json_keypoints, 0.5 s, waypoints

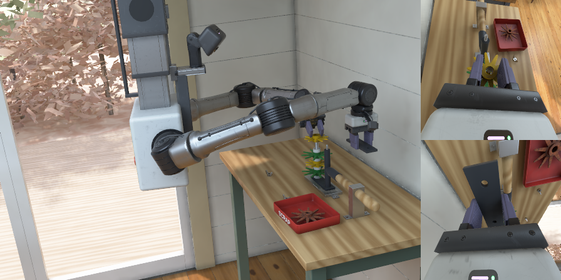R 678 -233 233, 0 0 -100, -98 -18 0, 39. L 586 0 210, 0 -88 -47, -100 0 0, 30. Base. Camera 112 -1828 868, 4 94 -33, 99 -7 -10
{"right": {"points": [678.2, -233.8, 353.4, 707.0, -228.2, 233.4, 648.8, -238.7, 233.5]}, "left": {"points": [585.7, 105.9, 266.3, 561.0, -0.2, 210.0, 611.1, 0.0, 209.9]}, "base": [0.0, 0.0, 0.000]}

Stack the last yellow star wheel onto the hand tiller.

{"right": {"points": [677.4, -233.9, 354.0, 702.0, -228.9, 234.1, 653.6, -237.8, 233.9]}, "left": {"points": [584.8, 105.7, 235.3, 551.8, -0.7, 179.1, 619.9, 0.1, 178.9]}, "base": [-0.3, -0.1, 0.000]}
